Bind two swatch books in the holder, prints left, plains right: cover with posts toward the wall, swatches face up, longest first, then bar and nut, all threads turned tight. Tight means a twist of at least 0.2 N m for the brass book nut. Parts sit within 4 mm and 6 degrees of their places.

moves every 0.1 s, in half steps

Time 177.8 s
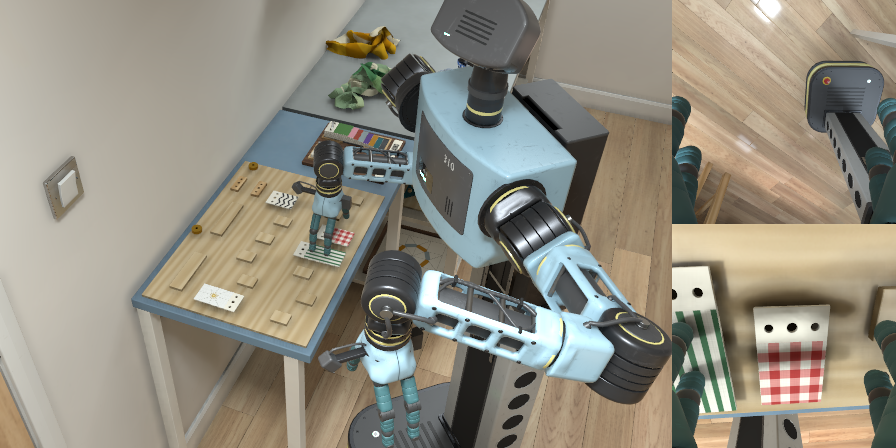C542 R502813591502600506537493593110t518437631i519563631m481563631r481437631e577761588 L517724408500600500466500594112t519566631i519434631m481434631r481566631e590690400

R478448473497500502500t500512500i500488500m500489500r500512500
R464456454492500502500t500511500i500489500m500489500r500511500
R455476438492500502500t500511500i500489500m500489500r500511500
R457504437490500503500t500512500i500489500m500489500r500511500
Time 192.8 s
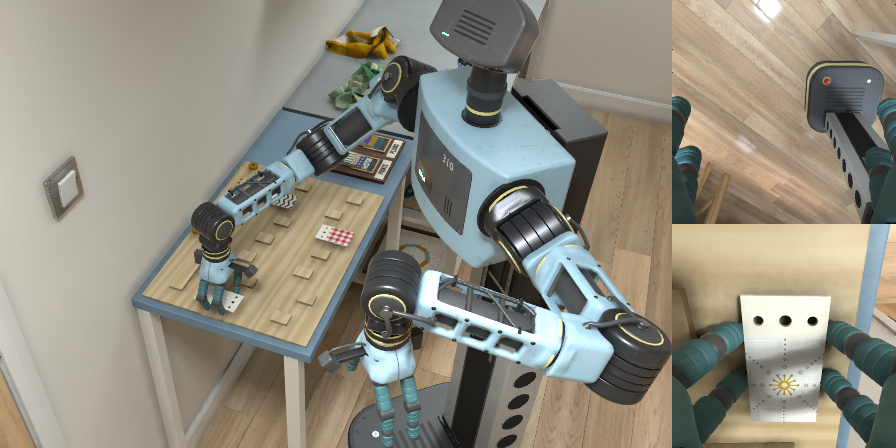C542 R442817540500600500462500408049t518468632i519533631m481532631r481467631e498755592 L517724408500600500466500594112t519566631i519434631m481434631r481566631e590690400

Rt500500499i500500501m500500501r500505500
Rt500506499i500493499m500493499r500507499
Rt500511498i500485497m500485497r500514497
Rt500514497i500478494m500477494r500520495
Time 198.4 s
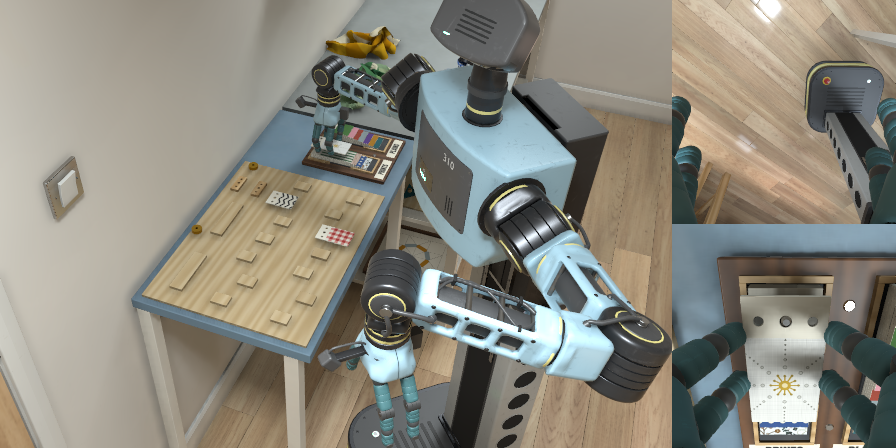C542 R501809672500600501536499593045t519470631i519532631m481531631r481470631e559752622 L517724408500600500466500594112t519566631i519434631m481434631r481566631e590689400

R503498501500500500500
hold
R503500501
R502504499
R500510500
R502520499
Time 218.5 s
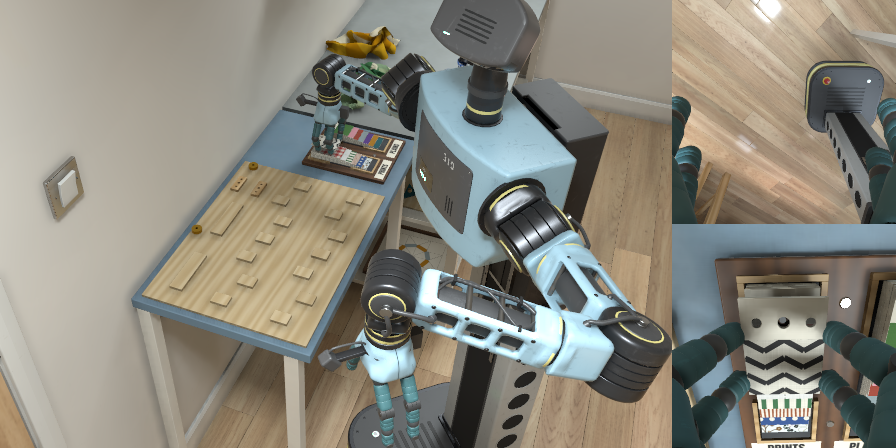C542 R501808672500600501538499593046t519469631i519531631m481531631r481469631e559752622 L517724408500600500466500594112t519566631i519434631m481434631r481566631e590689400

hold
hold
hold
R502508499
R502514499
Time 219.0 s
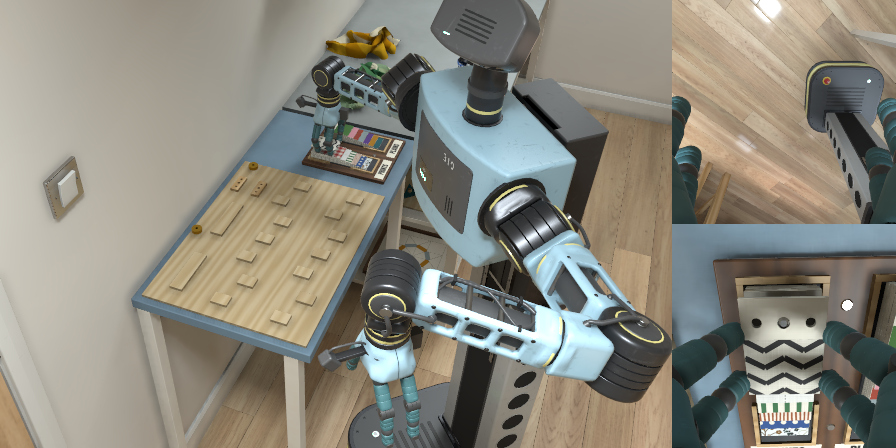C542 R501809672501600502538498593046t519469631i519531631m481531631r481469631e559752622 L517724408500600500466500594112t519566631i519434631m481434631r481566631e590689400

R502522499
R501522502t500509499i500484497m500485497r500515497
Rt500503499i500495499m500495499r500505499
Rt500499500i500501500m500501500r500499500
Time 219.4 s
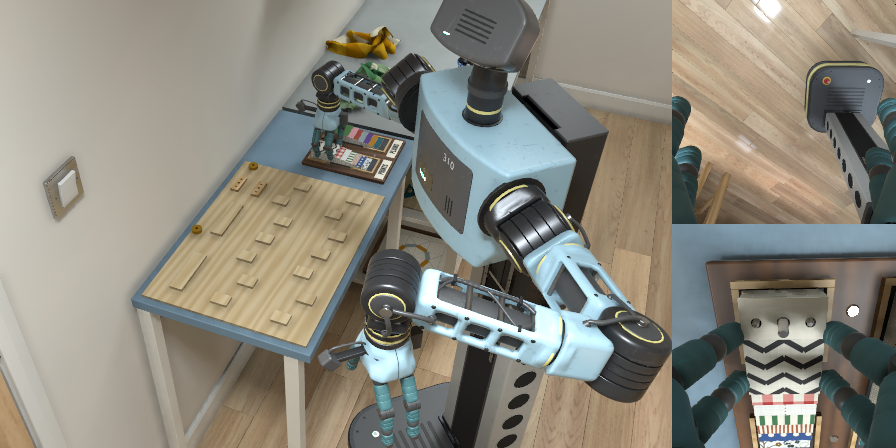C542 R501812672501600502538498593047t519469631i519531631m481531631r481469631e558753621 L517724408500600500466500594112t519566631i519434631m481434631r481566631e590689400

R502502499t500497500i500503500m500503500r500497500
Rt500495500i500505500m500505500r500495500
hold
hold
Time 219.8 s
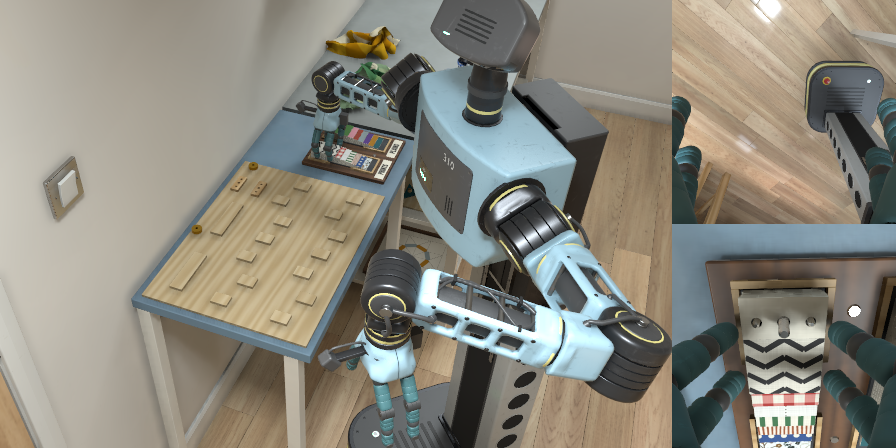C542 R501812672501600502538498593056t519464631i519536631m481536631r481464631e558753621 L517724408500600500466500594112t519566631i519434631m481434631r481566631e590689400

hold
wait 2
R501490502
R500480500t500506500i500494500m500494500r500506500
R500462500500498500500t500512500i500488500m500488500r500512500
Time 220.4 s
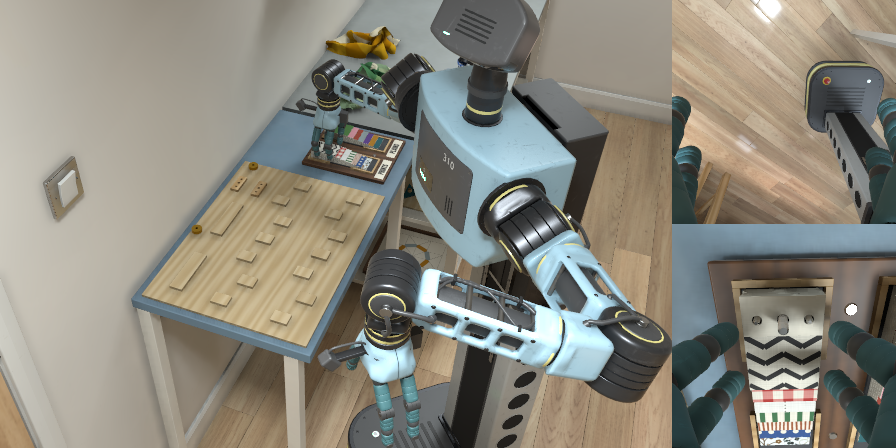C542 R501811672501600502538498593052t519466631i519534631m481534631r481466631e559753621 L517724408500600500466500594112t519566631i519434631m481434631r481566631e590689400

R497450495500494500500t500512500i500488500m500488500r500512500
R483450487500482500500t500511500i500488500m500488500r500512500
R465460472499464498500t500501500i500497499m500497499r500503499
R438476452497438499500t500505499i500491498m500491498r500509498
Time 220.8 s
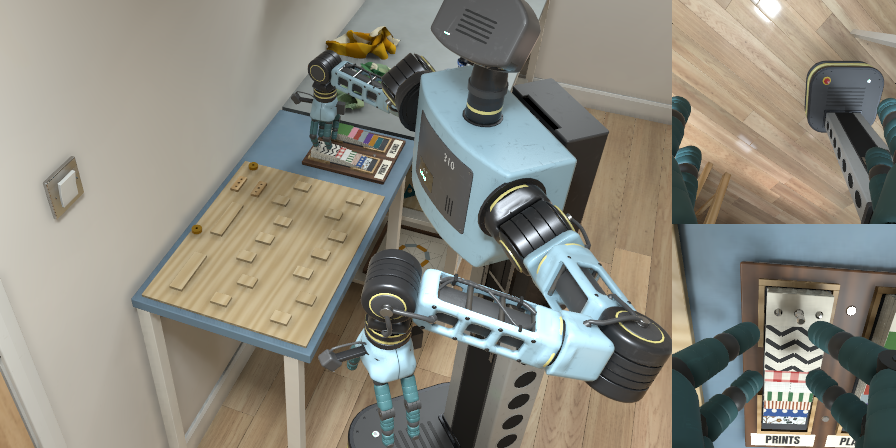C542 R498803670501600502526498597030t519477631i519523631m481523631r481477631e559751623 L517724408500600500466500594112t519566631i519434631m481434631r481566631e590689400

R416490433497416499500t500504500i500495500m500495500r500505500
R395496417497396499500t500504501i500497501m500496501r500503501e458482531
R384500405497382499500t500499500i500500501m500500501r500500501e443476537
R377500402497376499500t500505498i500491497m500491497r500509497
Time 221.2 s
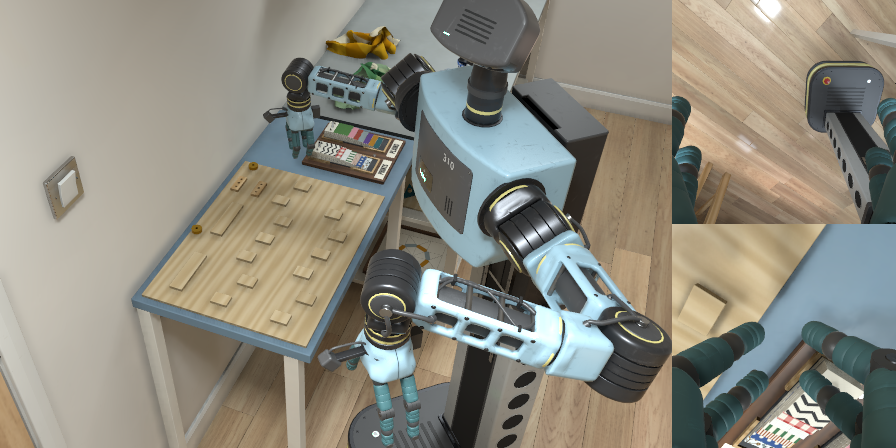C542 R480802656501600502467499594023t519480631i519519631m481518631r481481631e553749628 L517724408500600500466500594112t519566631i519434631m481434631r481566631e590690400

R377500402496374500500t500501500i500499500m500499500r500501500
R386506411497384502500t500505499i500493498m500493498r500506498
R401516421497398502500t500508498i500489496m500489496r500511496
R427528441497424502500t500499501i500503501m500503501r500497501
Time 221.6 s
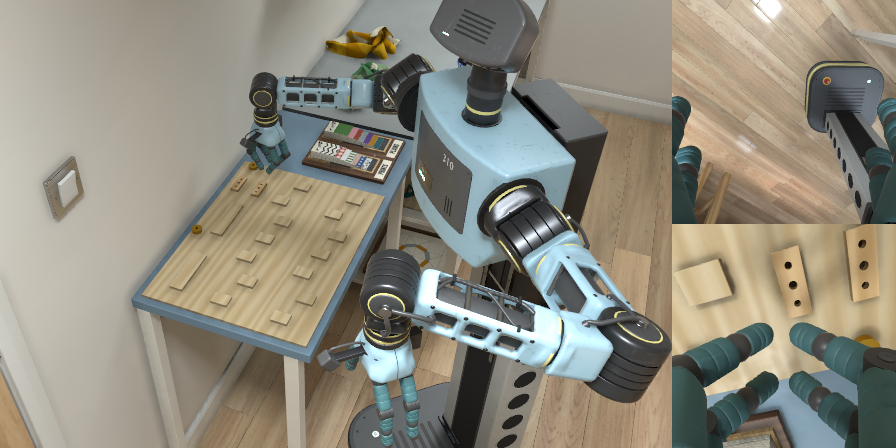C542 R461804641501600501416500554006t519488629i519509628m481509628r481490628e538744632 L517724408500600500466500594112t519566631i519434631m481434631r481566631e590690400

R448536458497446502500m500507502
R473536476498470504500
R487528489
R498516497
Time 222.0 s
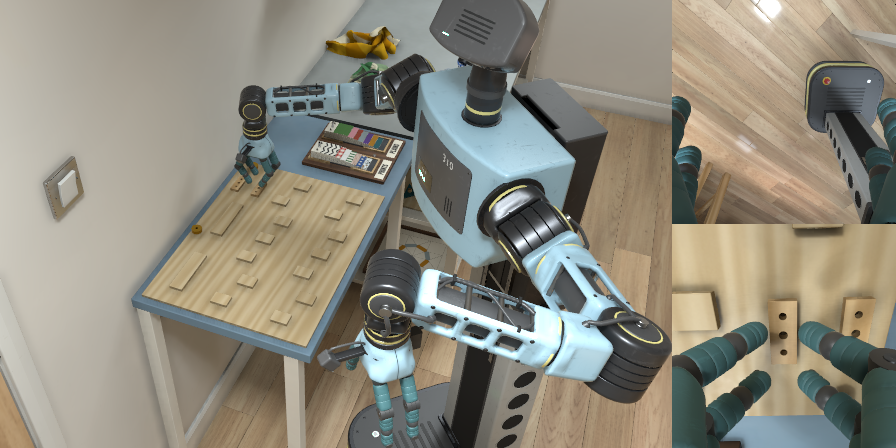C542 R456810637500600500408500538019t519482631i519517631m481517631r481483631e532744632 L517724408500600500466500594112t519566631i519434631m481434631r481566631e590690400

hold
R503500501500500500500
hold
hold
R500500500
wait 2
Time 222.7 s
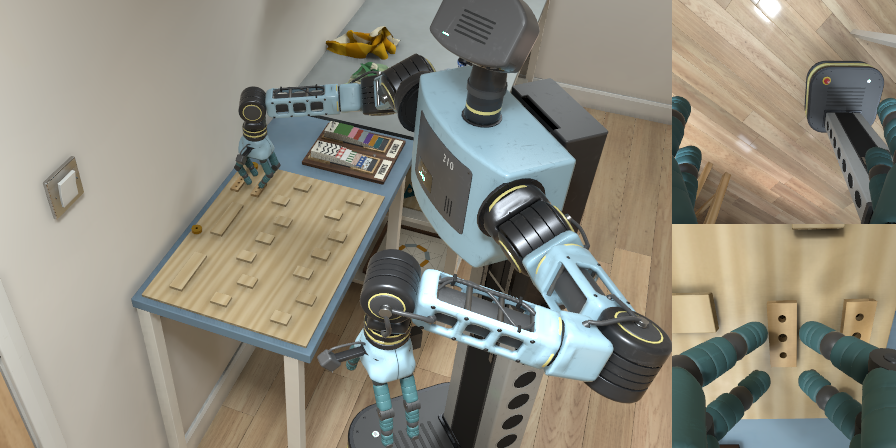C542 R456810637500600500408500538019t519482631i519517631m481518631r481483631e531745632 L517724408500600500466500594112t519566631i519434631m481434631r481566631e590690400

R502506496500498500500
R501514495
R501524495501498502500
R501526497
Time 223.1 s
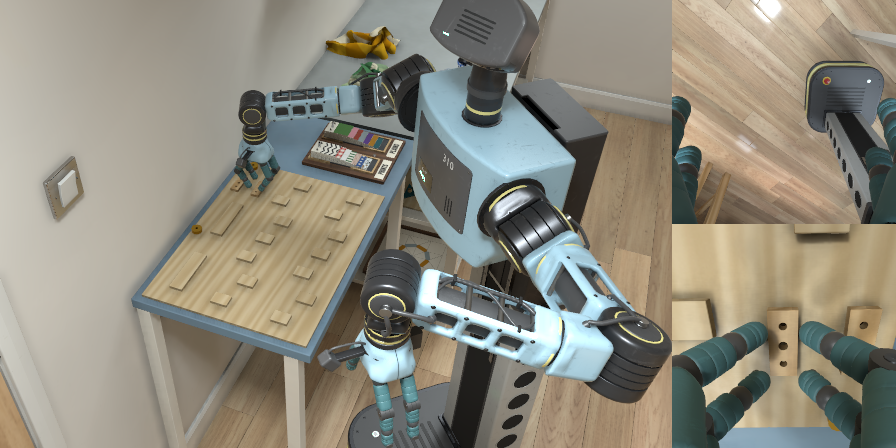C542 R456813637500600500407500537019t519482631i519517631m481518631r481483631e531745631 L517724408500600500466500594112t519566631i519434631m481434631r481566631e590690400

R502524499
R502518499t500505500i500496500m500496500r500504500
R502514499
R503510501t500505500i500495500m500496500r500504500
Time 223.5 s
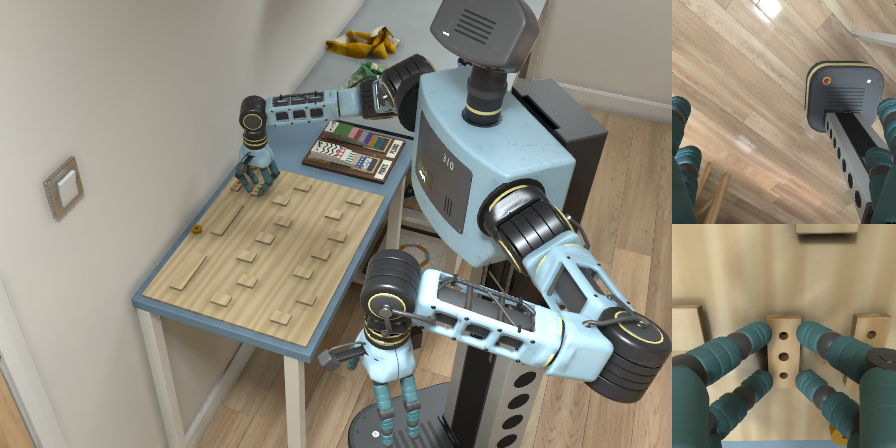C542 R456816636500600500407499537014t518485631i519515631m481515631r481485631e531746630 L517724408500600500466500594112t519566631i519434631m481434631r481566631e590690400

Rt500501500i500499500m500499500r500501500
Rt500505498i500493498m500493498r500506498
Rt500506497i500491496m500491496r500508497
Rm500492497
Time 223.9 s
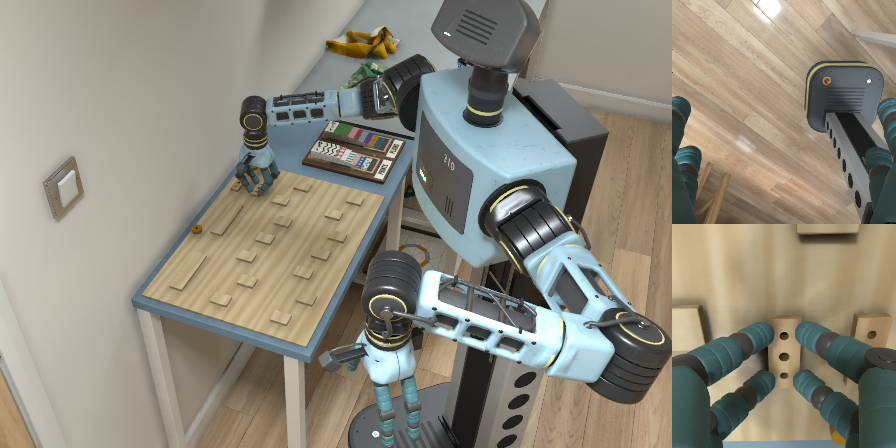C542 R456816636499600501407499537010t519487630i519514630m481513630r481487630e531746630 L517724408500600500466500594112t519566631i519434631m481434631r481566631e590690400

Ri500492497r500506498
Rt500504499i500494498m500495498r500506498
R503502501
R503492501t500504499i500492497m500493497r500507497
R506472506t500505499i500491497m500491497r500508497
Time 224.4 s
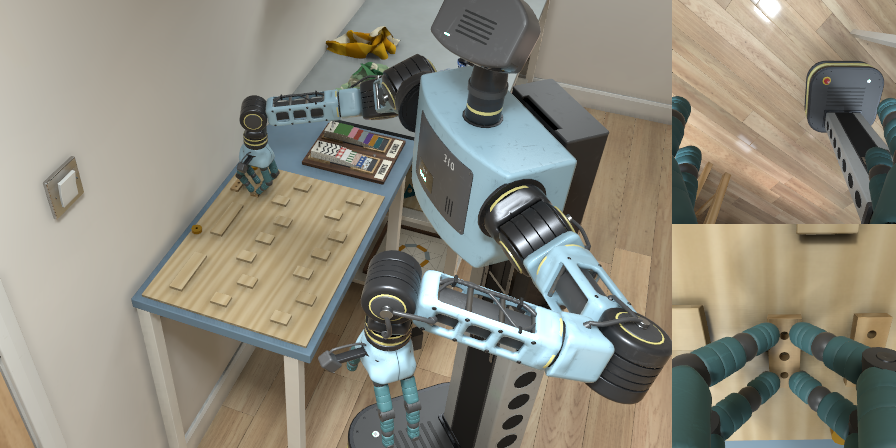C542 R456816636500600500407499537006t519490629i519511629m481511629r481489629e531746630 L517724408500600500466500594112t519566631i519434631m481434631r481566631e590690400

R515446514t500506498i500489496m500490496r500510496
R534430531t500507497i500489495m500489495r500511495
R557428551i500488495
R579442577
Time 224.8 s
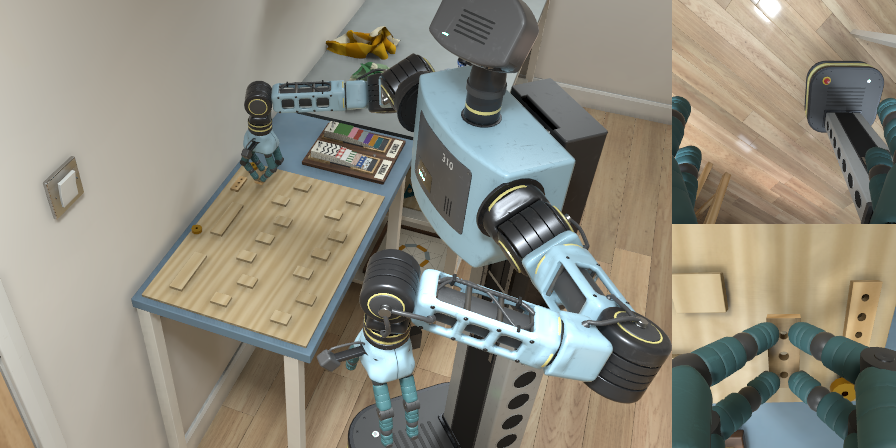C542 R460806641499600500407499537005t518489630i519511630m481511629r481489629e537743633 L517724408500600500466500594112t519566631i519434631m481434631r481566631e590690400

R597462597
R610480612
R618490617
R616496613502498499500
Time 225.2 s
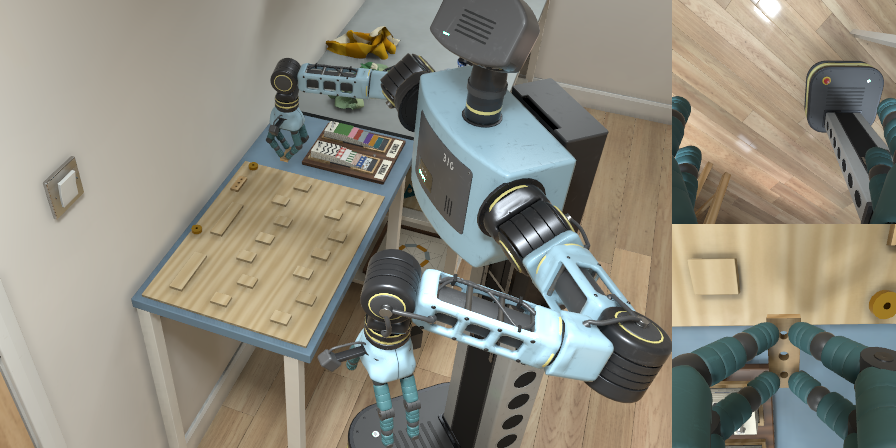C542 R477801657499600500407499537005t518489630i519511630m481511629r481489629e550741634 L517724408500600500466500594112t519566631i519434631m481434631r481566631e590690400

R605498603
R587502584e542482501
R565506562
R542510541
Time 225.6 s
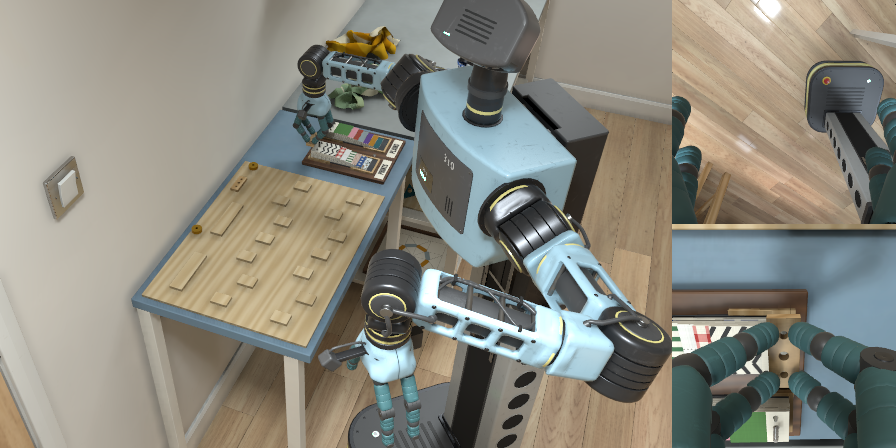C542 R492801672499600500407499536005t518489630i519511630m481511629r481489629e559738634 L517724409500600500466500594112t519566631i519434631m481434631r481566631e590690400

R521512520
hold
hold
hold
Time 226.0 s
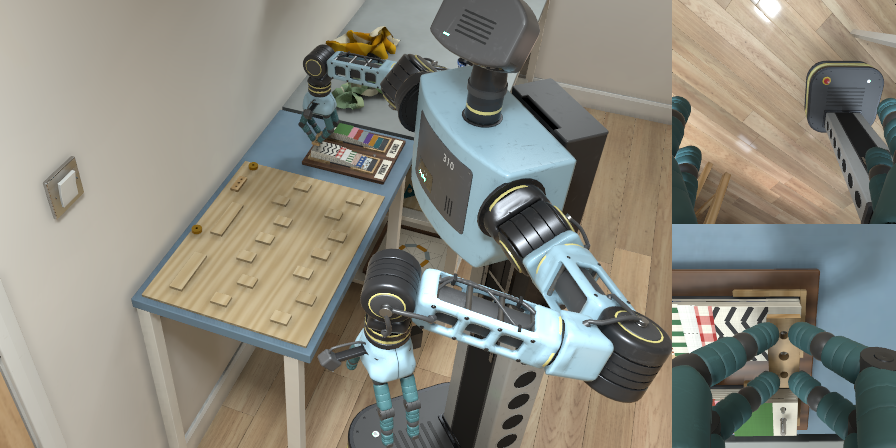C542 R495803675499600500407499536005t518489630i519511630m481511629r481489629e559738634 L517724409500600500466500594112t519566631i519434631m481434631r481566631e590690400

R503500501
hold
hold
R502502499497502499500
R501504497
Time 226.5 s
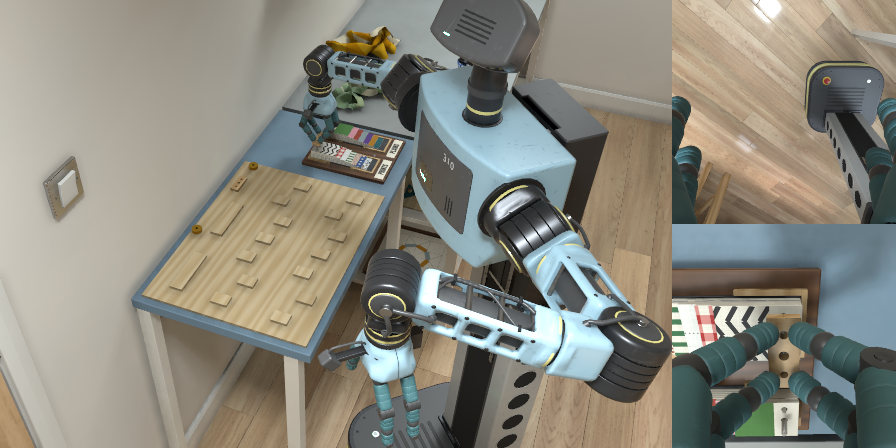C542 R495803675499600500407500537005t518489630i519511630m481511629r481489629e559738634 L517724409500600500466500594112t519566631i519434631m481434631r481566631e590690400

R501508497497502499500
R502512499
R502510499
hold
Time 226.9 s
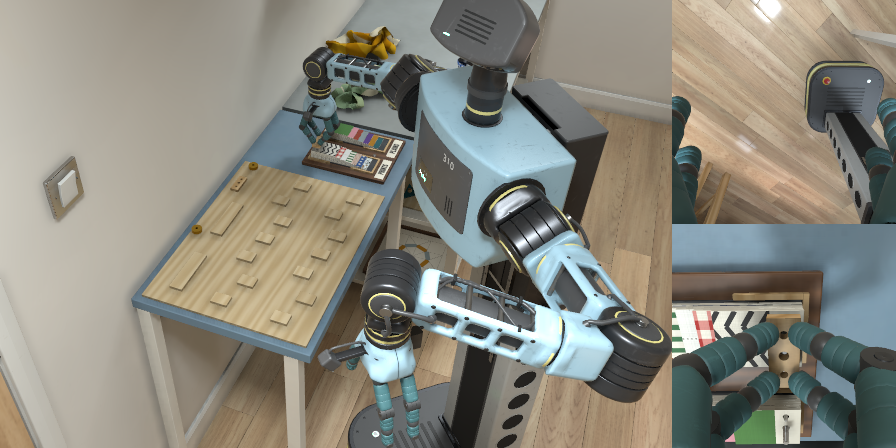C542 R495805675500600499407500537005t518489630i519511630m481511629r481489629e558739634 L517724409500600500466500594112t519566631i519434631m481434631r481566631e590690400

R502502499
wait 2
R502506499
R502512499
R503516501
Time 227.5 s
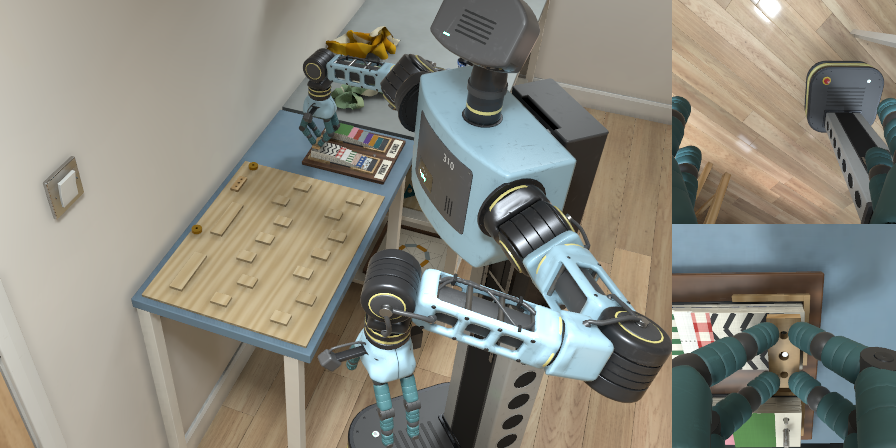C542 R495806675500600499407500537005t518489630i519511630m481511629r481489629e558739633 L517724408500600500466500594112t519566631i519434631m481434631r481566631e590690400

R501516502
Rt500504498i500493497m500493497r500507497
R500506500t500497500i500501500m500501500r500499500
Rt500493501i500507501m500507501r500493501
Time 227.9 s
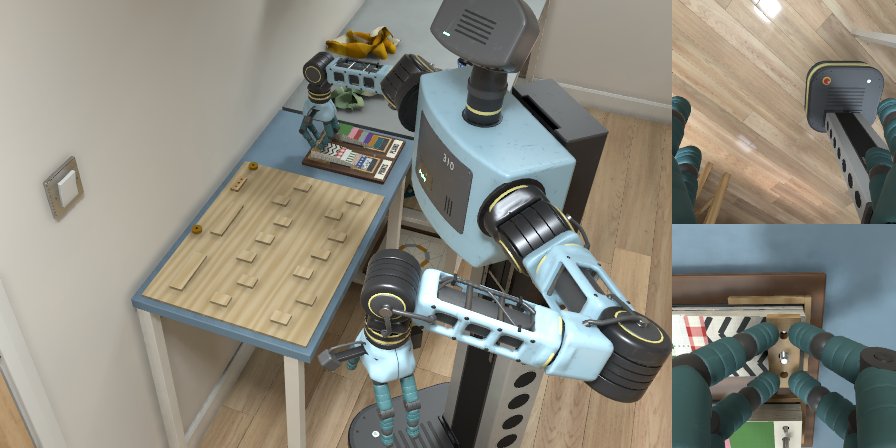C542 R495808675500600499407500537005t518489630i519511630m481511629r481489629e558740633 L517724409500600500466500594112t519566631i519434631m481434631r481566631e590690400

R502500499t500492502i500508502m500508502r500492502
Rt500495501
Rm500503501r500497501
Ri500501500
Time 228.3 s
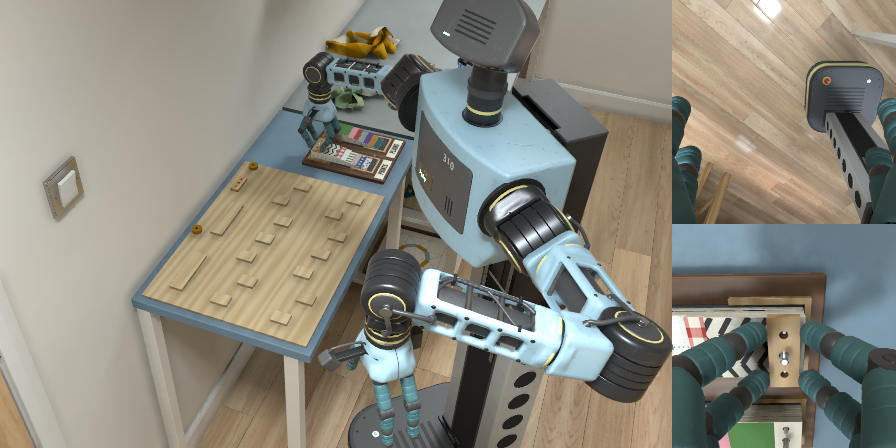C542 R495808675500600499407500537020t518482631i519518631m481518631r481482631e558740633 L517724409500600500466500594112t519566631i519434631m481434631r481566631e590690400

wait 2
R502492499
R502486499
R499478498
R495474496
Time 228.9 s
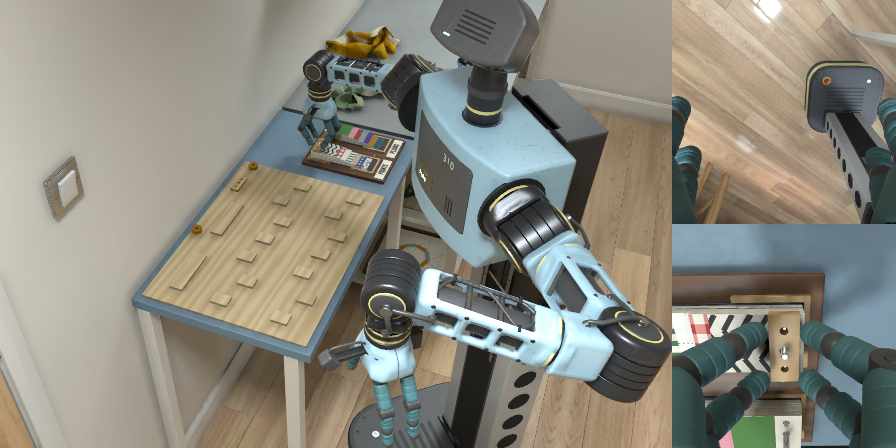C542 R495806675500600499407500537020t518482631i519518631m481518631r481482631e558739633 L517724409500600500466500594112t519566631i519434631m481434631r481566631e590690400

R479480487
R459488473
R427496454
R401498437
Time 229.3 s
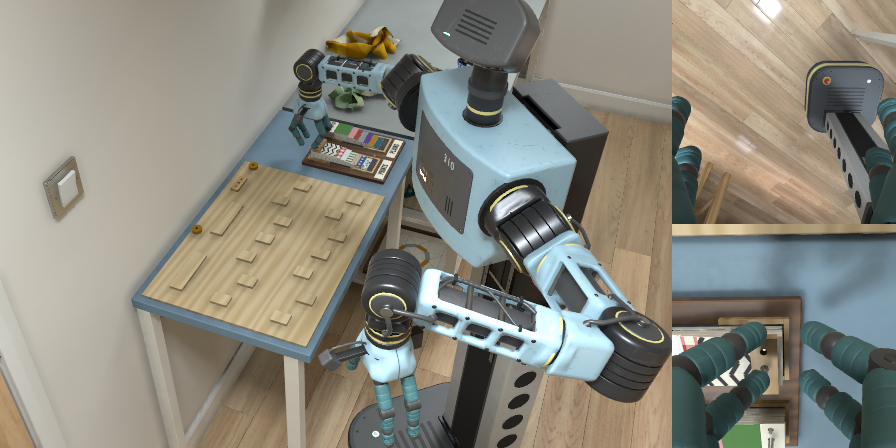C542 R487804670500600499407500537020t518482631i519518631m481518631r481482631e555739634 L517724409500600500466500594112t519566631i519434631m481434631r481566631e590690400

R377500423
R365498414
R359498410
R360498409e385492497
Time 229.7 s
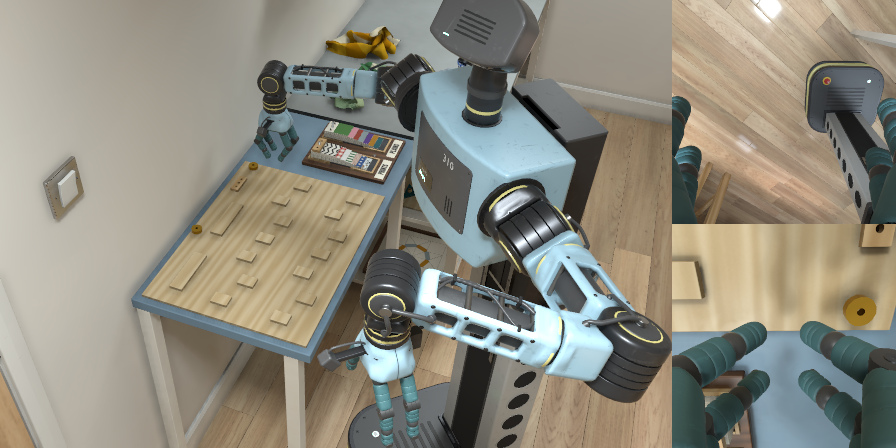C542 R464804655501600499407501537020t518482631i519518631m481518631r481482631e540741635 L517724409500600500466500594112t519566631i519434631m481434631r481566631e590690400

R369500416
R386504425501500502500
R413516444
R439528461
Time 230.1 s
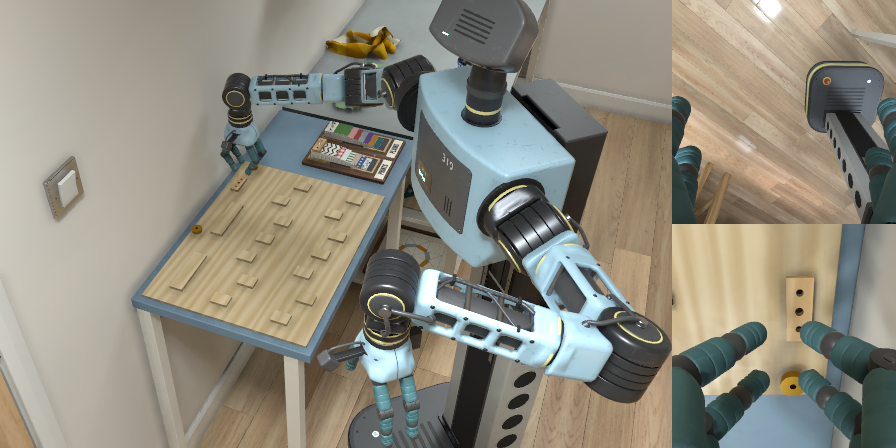C542 R446806644501600500407501537020t518482631i519518631m481518631r481482631e521740633 L517724408500600500466500594112t519566631i519434631m481434631r481566631e590690400

R466530478
R484526488
hold
hold
